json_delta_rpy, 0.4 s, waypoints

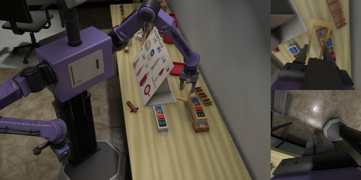R 359 -320 142, 0 -1 -100, -100 0 0, 13. L 430 439 153, 0 1 -100, 92 39 0, 55. Base. Camera 1088 -561 1185, -55 50 -67, 68 74 0

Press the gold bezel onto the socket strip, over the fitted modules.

{"right": {"position": {"x": -0.2, "y": 0.1, "z": 0.1}, "rotation": {"roll": 0.1, "pitch": 0.0, "yaw": 0.0}}, "left": {"position": {"x": -26.9, "y": -165.2, "z": -50.8}, "rotation": {"roll": -0.3, "pitch": 0.2, "yaw": 29.4}, "grip": 0.48}}
